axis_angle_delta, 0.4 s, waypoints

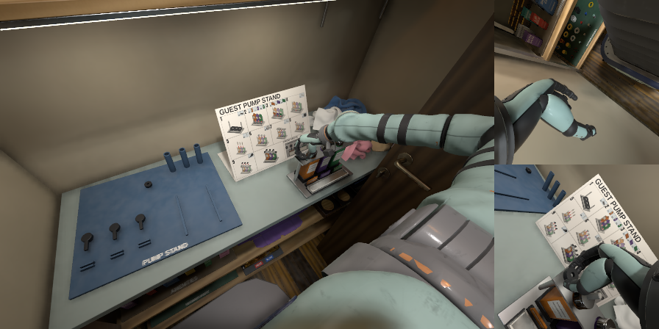R 396 -484 980, 0 0 -100, 98 22 0, 19, tips 13 23 104, 20 55 105, 5 55 105. L 23 326 611, -48 23 -85, -86 5 50, 39, tips 13 -4 104, 12 -75 105, 6 -36 62. Base. Head -31 46. Camera 75 -43 1481, 57 -36 -74, -52 -85 2

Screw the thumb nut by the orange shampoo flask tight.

right position: -0.1 0.0 0.0; rotation: 0.00 0.00 -1.00 37.8; gripper: 0.4; thumb: 0.2 1.6 -0.5; index: -0.2 -0.9 -0.3; middle: 0.0 -0.9 -0.3
left position: 0.1 0.0 0.0; rotation: -0.39 0.91 0.15 0.1; gripper: 3.9; index: 0.0 0.0 0.0; middle: 0.0 0.0 0.0
base: 0.0 0.0 0.0
